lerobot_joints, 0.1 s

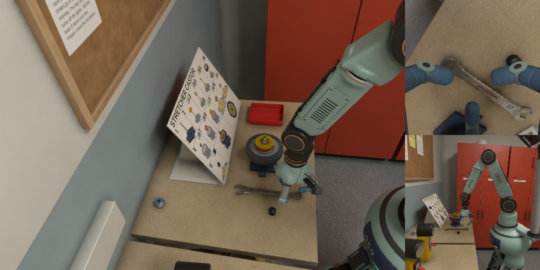R joints 34 17 136 8 22 -31, 273 -187 56, 1 0 -100, 98 -18 1, 46, tips 0 -32 133, 27 15 133, -27 15 132. Torso joints 308. Base. Camera 522 332 886, -2 -70 -71, -98 14 -11
{"j1.pos": 33.7, "j2.pos": 16.8, "j3.pos": 136.1, "j4.pos": 8.4, "j5.pos": 22.2, "j6.pos": -31.2, "grip.pos": 32, "thumb_x.pos": 0.0, "thumb_y.pos": -31.5, "thumb_z.pos": 132.8, "index_x.pos": 26.8, "index_y.pos": 15.1, "index_z.pos": 132.5, "middle_x.pos": -26.8, "middle_y.pos": 15.0, "middle_z.pos": 132.4, "t1.pos": 308.1, "forward.pos": 0.0, "left.pos": 0.0, "turn_left.pos": 0.0}

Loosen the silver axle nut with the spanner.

{"j1.pos": 37.2, "j2.pos": 16.9, "j3.pos": 138.3, "j4.pos": 8.6, "j5.pos": 20.4, "j6.pos": -26.8, "grip.pos": 32, "thumb_x.pos": 0.0, "thumb_y.pos": -31.5, "thumb_z.pos": 132.9, "index_x.pos": 26.9, "index_y.pos": 15.0, "index_z.pos": 132.4, "middle_x.pos": -26.9, "middle_y.pos": 15.0, "middle_z.pos": 132.3, "t1.pos": 308.1, "forward.pos": -0.1, "left.pos": -0.1, "turn_left.pos": 0.0}
